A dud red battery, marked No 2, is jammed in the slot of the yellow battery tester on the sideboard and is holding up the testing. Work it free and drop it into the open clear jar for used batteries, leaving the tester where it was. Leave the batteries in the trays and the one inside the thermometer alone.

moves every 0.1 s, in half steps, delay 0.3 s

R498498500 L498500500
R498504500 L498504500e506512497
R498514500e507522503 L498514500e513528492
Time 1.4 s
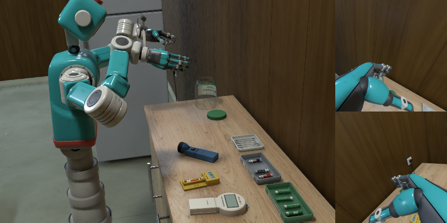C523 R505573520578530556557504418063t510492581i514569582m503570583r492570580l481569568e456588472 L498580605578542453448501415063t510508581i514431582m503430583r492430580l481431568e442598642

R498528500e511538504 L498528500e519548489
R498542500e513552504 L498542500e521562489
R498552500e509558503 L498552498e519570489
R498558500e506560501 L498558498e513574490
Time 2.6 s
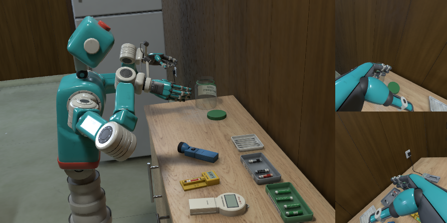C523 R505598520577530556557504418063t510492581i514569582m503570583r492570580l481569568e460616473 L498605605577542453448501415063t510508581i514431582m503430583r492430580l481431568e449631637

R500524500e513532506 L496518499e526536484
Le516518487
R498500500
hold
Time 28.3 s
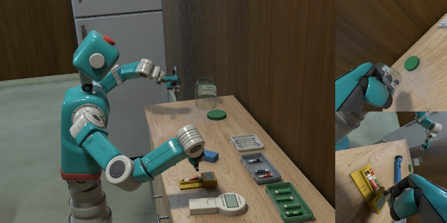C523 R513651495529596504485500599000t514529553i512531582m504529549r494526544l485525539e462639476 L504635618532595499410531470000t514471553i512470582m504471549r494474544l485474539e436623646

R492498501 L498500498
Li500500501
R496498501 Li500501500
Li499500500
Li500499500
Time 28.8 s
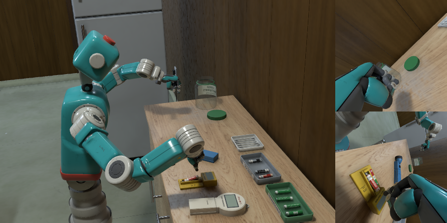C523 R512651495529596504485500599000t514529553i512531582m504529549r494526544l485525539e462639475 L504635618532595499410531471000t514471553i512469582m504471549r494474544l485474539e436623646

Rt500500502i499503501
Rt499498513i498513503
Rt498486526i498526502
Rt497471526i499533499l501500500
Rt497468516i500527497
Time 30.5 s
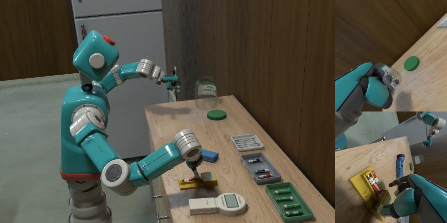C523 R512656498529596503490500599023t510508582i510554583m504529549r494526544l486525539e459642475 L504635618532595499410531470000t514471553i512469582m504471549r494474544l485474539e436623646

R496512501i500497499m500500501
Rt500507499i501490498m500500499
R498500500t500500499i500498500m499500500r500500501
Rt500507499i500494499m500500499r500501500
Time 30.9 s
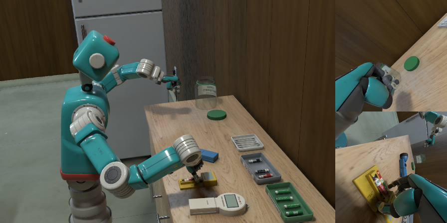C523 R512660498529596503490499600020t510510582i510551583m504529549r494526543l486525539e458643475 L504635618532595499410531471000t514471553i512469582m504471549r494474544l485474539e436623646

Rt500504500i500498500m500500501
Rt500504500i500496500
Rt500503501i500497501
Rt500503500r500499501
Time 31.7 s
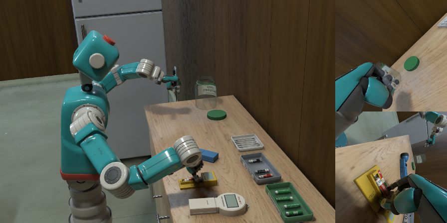C523 R512660498529596503490499600008t510518582i510542583m504529549r494526544l486525539e458644475 L504635618532595499410531470000t514471553i512469582m504471549r494474544l485474539e436623646

Rt502517494
Rt502510497i501491497m500500498r500500498l500500498
Rt501511497i499490496m500500498l500500498
Rt501512496i499489495m500500498r500500498
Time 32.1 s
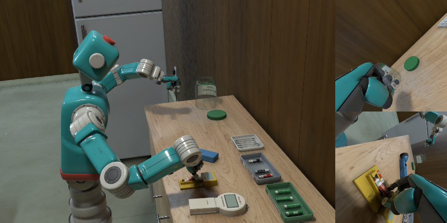C523 R512659498529596503490499600002t511521581i514537582m504529548r494526542l486526537e458643475 L504635618532595499410531470000t514471553i512469582m504471549r494474544l485474539e436623646

Rt502514495i500488494m500500498r500500498
hold
R498502498
R498492498t501515494i499487494m500500498r500501499l500501499
R500480500
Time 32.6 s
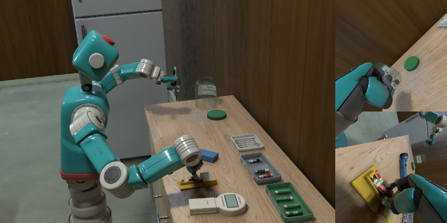C523 R512659498529596503490499600002t510521581i514537582m504529545r494526540l486526536e458643475 L504635618532595499410531470000t514471553i512469582m504471549r494474544l485474539e436623646

R500468500
R498462500
R498462500m500501499r499501499l500501499
R498466502
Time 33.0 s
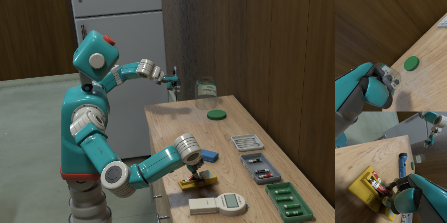C523 R513657498529596503490499600001t510522581i515537582m504529543r494527539l486527535e459642475 L504635618532595499409531471000t514471553i512469582m504471549r494474544l485474539e436623646

R498480502
hold
hold
R496502501
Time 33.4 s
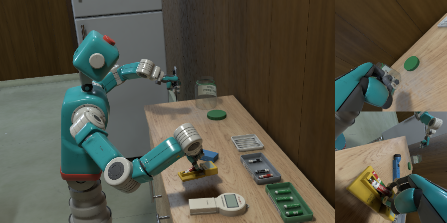C523 R513649498529596503490500600001t510522581i515537582m504530542r493528538l486528534e462640476 L504635618532595499410531470000t514471553i512469582m504471549r494474544l485474539e436623646

R496518499
R498534498
R498538498
R498534498
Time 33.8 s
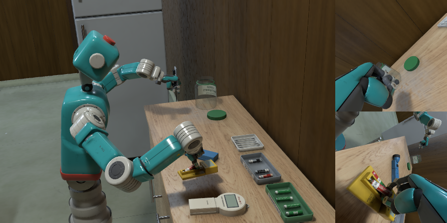C523 R513651498529596503490499600001t510522581i515537582m504530542r493528538l486528534e461640476 L504635618532595499410531470000t514471553i512469582m504471549r494474544l485474539e436623646

R496526501
R496518501t502513495r500501499
R496508501t502509497i498491496m500499501r500500501l500500501
Rt501500500i497502500m500500504l501498502
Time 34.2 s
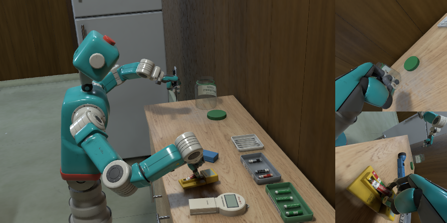C523 R513658498529596503490499600001t510522581i515537582m504530542r493528538l486528534e459643475 L504635618532595499410531471000t514471553i512469582m504471549r494474544l485474539e436623646

R498502500t501493501i496511501m500498506r500499503l501498505
Rt502492501i497512501m500499505r500499505l500499503
Rt501491501i497513501m500500504l500500502
Rt502491501i499505500l500500501
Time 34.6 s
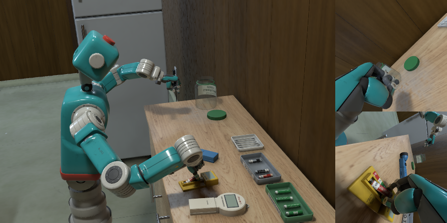C523 R513659498529596503490499600003t509521581i512538582m504529545r493528539l486526536e459643475 L504635618532595499410531470000t514471553i512469582m504471549r494474544l485474539e436623646

Rt502491501i500501500l500500501
Rl500500501
R498496498t502493500i500499500l500500501
R498492498i500499500
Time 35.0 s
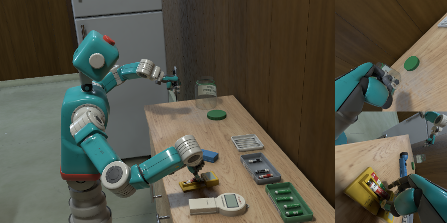C523 R513659498529596503490500600014t509515582i510549583m504529549r493527543l486526538e459643475 L504635618532595499410531470000t514471553i512469582m504471549r494474544l485474539e436623646

Rt502496500
R496496501t500502500
Rt499505500
hold
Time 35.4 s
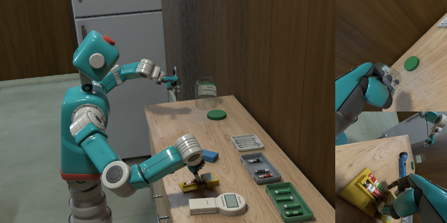C523 R513658497529596503490500600020t511509582i510548583m504529549r493527543l486526539e459643475 L504635618532595499409531471000t514471553i512469582m504471549r494474544l485474539e436623646

hold
R499498496500494498500
R500498490500486498500
R500500490500484500500
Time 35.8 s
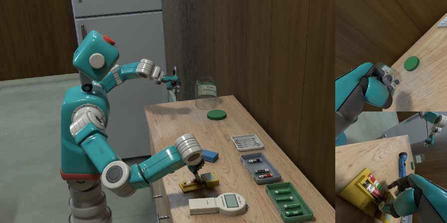C523 R513658497529596503490500600016t510513582i510548583m504529549r493527543l486526539e459643475 L504635618532595499410531471000t514471553i512469582m504471549r494474544l485474539e436623646

R501500494500488500500
R499498496500494500500
hold
hold
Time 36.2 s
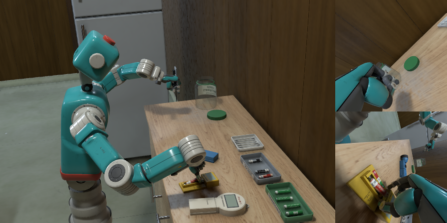C523 R514658496529595506481500598015t510513582i510548583m504529549r493527543l486526539e461642476 L504635618532595499410531470000t514471553i512469582m504471549r494474544l485474539e436623646

Rt500504500i500495500
hold
Rt500504500i500495500
Rt500504500i500494500
Rt500504500i500494500
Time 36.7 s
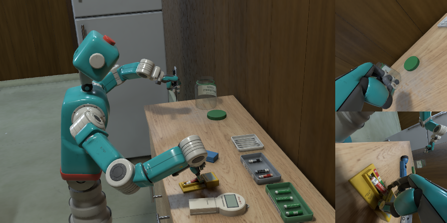C523 R514658495529595506480500598013t510515582i510546583m504529549r493527543l486526539e462642477 L504635618532595499410531470000t514471553i512469582m504471549r494474544l485474539e436623646

Rt500504500i501494500
Rt500504500i501494500
Rt500504500i501495500
Rt500506498i501492497m500500499
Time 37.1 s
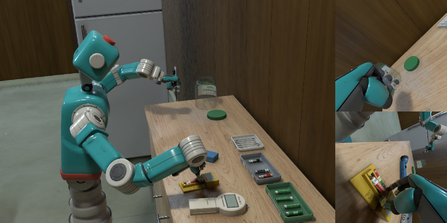C523 R514658495529595506480500598005t510520582i510540583m504529549r493527543l486526539e462642477 L504635618532595499410531470000t514471553i512469582m504471549r494474544l485474539e436623646

Rt501512495i502486493m500500498r500500499l500500499
Rt502518492i503482490r500500498l501500498
Rm500500498
Ri502483492m500500498r500500498
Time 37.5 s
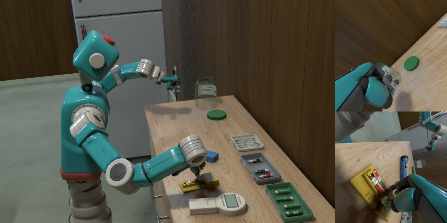C523 R514658495529595506480500598003t510521582i511537584m504529549r493527543l486526539e462642477 L504635618532595499410531470000t514471553i512469582m504471549r494474544l485474539e436623646

Rt503518493m500500498r500500498l500500498
Rm500500498
hold
R498490500t504517493m500500498r500500498l500500498
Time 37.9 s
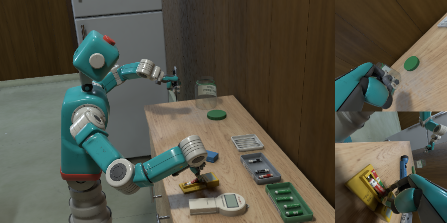C523 R514658495529595506480500598001t509522582i511537583m504529546r493527541l486526537e462642477 L504635618532595499410531471000t514471553i512469582m504471549r494474544l485474539e436623646

R498478502
R498474502
R498478500m500500498r500501499l500501499e508484501
R498486500
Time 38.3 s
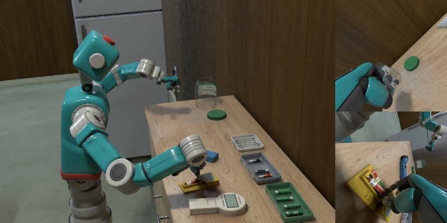C523 R514657495529595506480500598001t510522582i511537583m504529544r493527539l486526535e462641477 L504635618532595499410531470000t514471553i512469582m504471549r494474544l485474539e436623646

hold
hold
hold
R500482512500504500500
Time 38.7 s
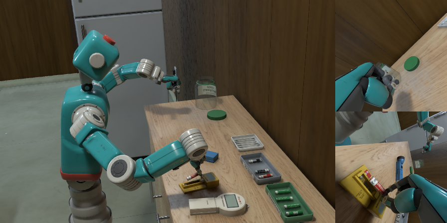C523 R514653495529595506480500598001t510522582i511537583m504529542r493528538l486527534e463639476 L504635618532595499410531471000t514471553i512469582m504471549r494474544l485474539e436623646

R502464526500510502500
R502462540503516504500
R503470550503520504500
R505482562505526505500
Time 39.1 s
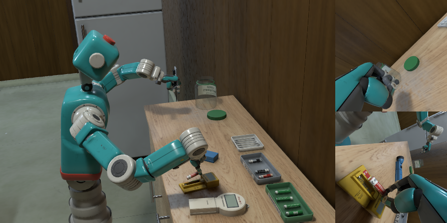C523 R515651497529596506482499598001t510522582i511537583m504529542r493528538l486527534e464638477 L504635618532595499410531471000t514471553i512469582m504471549r494474544l485474539e436623646

R507494572505532507500
R507500576505536507500
R510502577505536507500
R510502577505536507500
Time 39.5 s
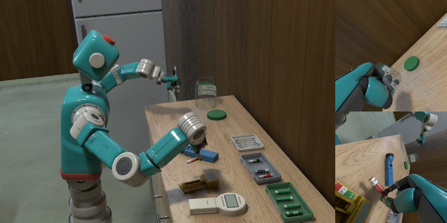C523 R516646509526597504499497600001t510522582i511537583m504529542r493528538l486527534e467639480 L504635618532595499410531470000t514471553i512469582m504471549r494474544l485474539e436623646

R508502578505536507500
R508502578505536507500
R508502578505536507500
R510502577505536509500
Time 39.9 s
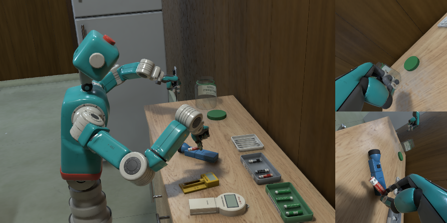C523 R519646525521598500525494597001t510522582i511537583m504529542r493528538l486527534e472642487 L504635618532595499410531470000t514471553i512469582m504471549r494474544l485474539e436623646

R510502577507536509500
R510502577505536507500
R508502578505536507500
R507504576505536507500
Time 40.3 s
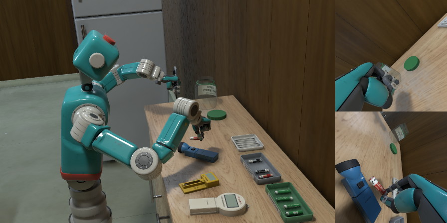C523 R521647542515599499550493586001t510522582i511537583m504529542r493528538l486527534e478643497 L504635618532595499410531470000t514471553i512469582m504471549r494474544l485474539e436623646

R507506572505536507500
R507508562505532507500
R506514552505528505500
R503526546505520503500
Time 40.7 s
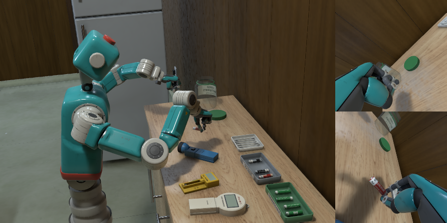C523 R523648559509600499572494570001t511522582i511537583m504529542r493528538l486527534e483642511 L504636618532595499410531470000t514471553i512469582m504471549r494474544l485474539e436623646

R500536542503514504500
R501542534500510502500
R500540526502510502500
R498532516
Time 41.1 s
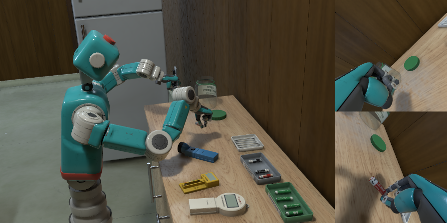C523 R525652570505600501583495555001t511522582i511537583m504529542r493528538l486527534e483643520 L504636618532595499410531470000t514471553i512469582m504471549r494474544l485474539e436623646

R497522507
R498518500
R498516498500500500500t502513496i502486494r500501499l500501500
Rt501504499i501495498r500500499l500501500
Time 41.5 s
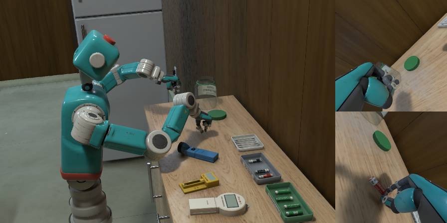C523 R525660576504600502586496550001t511522582i511537583m504529542r493528538l486527534e482646524 L504636618532595499410531470000t514471553i512469582m504471549r494474544l485474539e436623646

Rt500499500i499501500r500499500l500499500
Rt500497500i498503500r500499501l500499500
Rt500495500i499505500
hold
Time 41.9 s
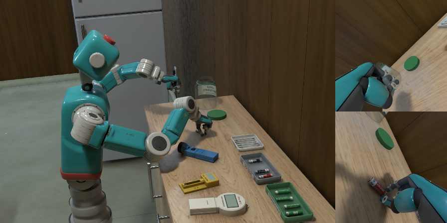C523 R525663576504600502586496550002t510521582i512538583m504529542r493528537l485528534e481647524 L504635618532595499410531470000t514471553i512469582m504471549r494474544l485474539e436623646

Rt500496500
Rt500496500
Rt500496500
Rt500496500i499502499
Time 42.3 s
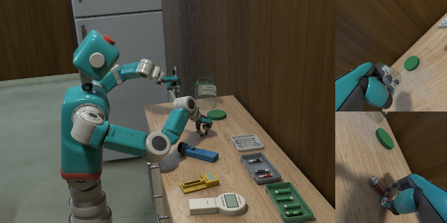C523 R525663576504600502586496550007t510519581i511541583m504529542r493527538l485527534e481647524 L504636618532595499410531470000t514471553i512469582m504471549r494474544l485474539e436623646

hold
Ri499502500
Rt500498501i500500501
Li499500500
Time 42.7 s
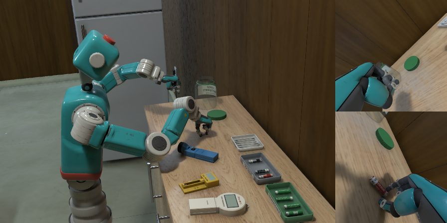C523 R525663576504600501586496550010t510516581i510543583m504529542r493527538l485527534e481647524 L504636618532595499410531470000t514471553i512469582m504471549r494474544l485474539e436623646

Lt499500504i499494501
Ri500498500 Lt498507517i498481503
Lt496523526i498470501
Lt497533522i499467498l501500500
Lt498529511i500476496
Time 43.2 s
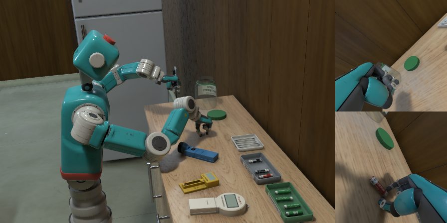C523 R525663576504600501586496550011t510516582i510544583m504529542r493527538l485527534e481647524 L504635618532595499410531470000t514471555i511467582m504471549r494474544l485474539e436623646

Lt499518502i500485495
Lt499509499
hold
R497498496 Lt500500499i500502497
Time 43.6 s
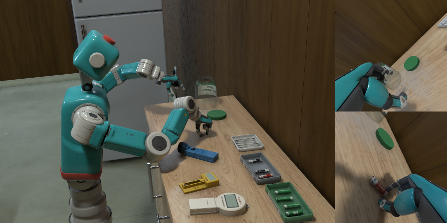C523 R525663576504600501586496550010t510516582i510543583m504529542r493527538l485527534e481647524 L504636618532595499410531470038t510502580i510436583m504471549r494474544l486474539e436623646

R497482496 Lt500492495i500511493
R497462496t500499500 Lt500489493i500511493
R494450487502502498500t500503500i500502499m500499502r500500501l501500502 Lt500490493i500510494
R491448469501504494500m500500505 Lt501491496i501509498
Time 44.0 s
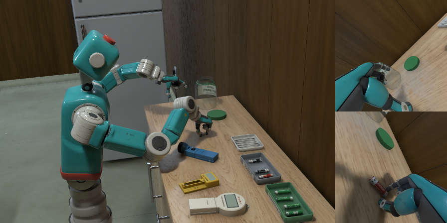C523 R525662576503600501586496550011t510515582i510542583m504529542r493527538l485527534e481646524 L504636618532595499410531470044t510506579i510433579m504471549r494474544l486474539e436623646

R490448445504506489500m500500504r500499504l501499504 Lt501491498i501505499
R484450423506510487500m500500502 L499498494t500495499i500505500
R483452412506512485500m500500501r500500502 L507504481498498502500t500497500i500503500
R482450410506510483500m500501502r500500501l500500501e491496427 L517512463495494507500
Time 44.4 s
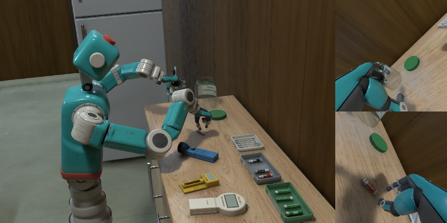C523 R525652572507600502587493549010t510517582i510544583m504528545r493527539l486526535e483643519 L504636618532595499410531470024t510493572i510447573m504471549r494474544l486474539e436623646

R482454408506510485500r500500501l500500501 L530520443492490513500t500499500
R482456406508512485500m500500501 L537524426490486516500t500501500
R481460404508514483500m500500501r500500501l500500501 L544526415490484516500t500496499i501505498m500500499r500500499
R479462404507514481500r500500501 L545530412489484518500t500498500i500501500m499500500r500500499
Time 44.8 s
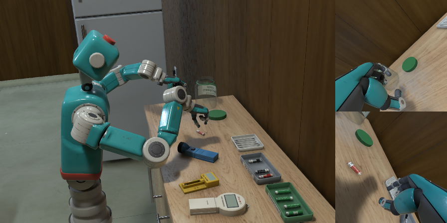C523 R521642554518598506589481541010t511517582i510545582m504529547r494527542l486525538e480643504 L507637613529596497409527467018t510489572i511451573m504471549r494474544l486474539e445624643

R477468402507514481500m500500501 L542532417489486518500i500499500m499500500r499500500
R476472405507512481500 L537532424488486516500m500500501r500500501
R477478414508512483500 L529536435492488511500e543508437
R481482428506510485500m500500501 L521538448493492507500e529508451
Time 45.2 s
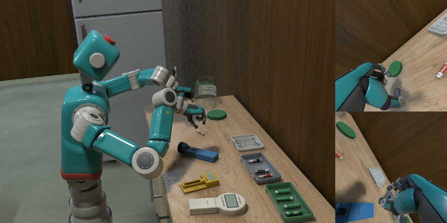C523 R518633533532594509589467531010t510517582i510545582m504529548r494526543l486525539e472643488 L516644595517598492411512455014t510487572i511453572m504471549r494474543l486474539e463626628

R486486449504508487500 L513532464495496505500
R491490467503506491500 L507524477
R494494485 L502512490
L498502498500500500500
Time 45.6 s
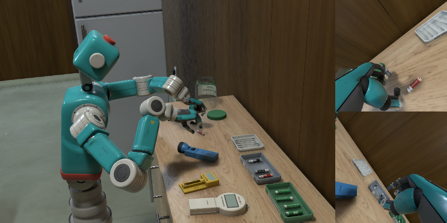C523 R514629516544589510587455522009t510517582i510545582m504529549r494526543l486525539e461643476 L522652582509599487414502448016t510487572i511451572m504471549r494474544l486474539e470628618

hold
hold
hold
hold
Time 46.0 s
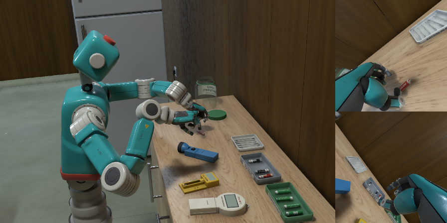C523 R514628513546588510586453520009t510517582i510545582m504529549r494526543l486525539e459643475 L523654579508599487415500448016t510487572i511451572m504471549r494474544l486474539e471628616

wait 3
L497518505
L495536505
L495542505
L496538503
L496530503
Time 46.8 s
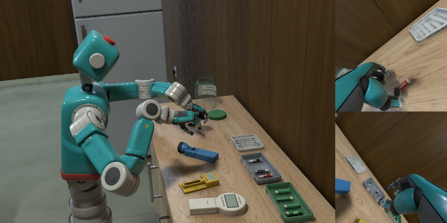C523 R514628513546588510586453520009t510517582i510545582m504529549r494526543l486525539e459643475 L522658580508599487415500448016t510487572i511451572m504471549r494474544l486474539e470631617

L496520503
L496516503
L496514501
L498508500
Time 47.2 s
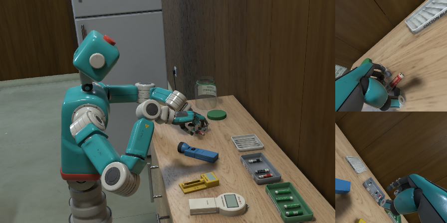C523 R514628513546588510586453520009t510517582i510545582m504529549r494526543l486525539e459643475 L522664580508599487415500448016t510487572i511451572m504471549r494474544l486474539e469634617

Lt500501501
Lt501495501i500504501
hold
hold
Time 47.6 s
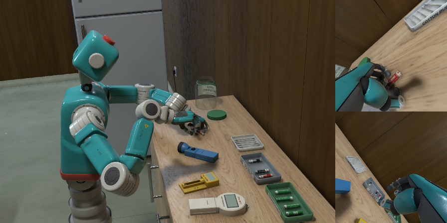C523 R513628513546588510586453520009t510517582i510545582m504529549r494526543l486525539e459643475 L522666580509599487415501448016t510486571i511451572m504471549r494474544l486474539e469635617

Li500504501
Li500504501
Lt500500501i500504501
Lt499503501i500504501
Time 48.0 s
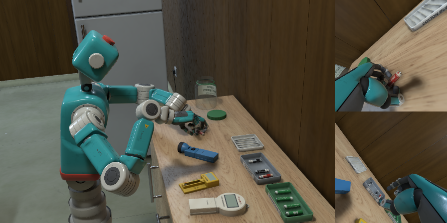C523 R514628513546588510586453520009t510517582i510545582m504529549r494526543l486525539e459643475 L522666580509599487415501448011t511483571i511454572m504471549r494474544l486474539e469635617

R498498500 Li500504501
Li500504501
Li500504501
Li500504501
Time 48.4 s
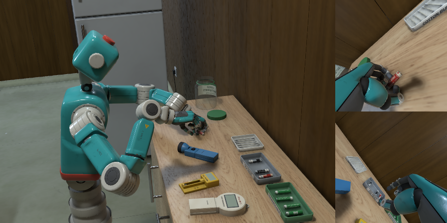C523 R514628513546588510586453520009t510517582i510545582m504529549r494526543l486525539e459643475 L522666580509599487415501448009t511483571i512459572m504471549r494474544l486474539e469635617

hold
Li501504501
hold
Li500503501
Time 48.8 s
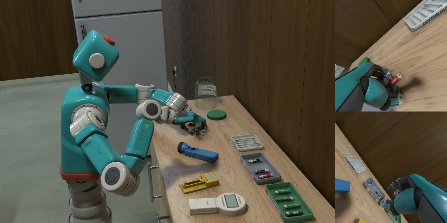C523 R514628513546588510586453520009t510517582i510545582m504529549r494526543l486525539e459643475 L523666580509599487415501448007t511484571i512463572m504471549r494474544l486474539e469635617

L496506501t500499501i499500500
Lt500495500i500502499m500500498r500500498l500500499
Li501503499l500500498
L496502503t501495500i501504498m500500498
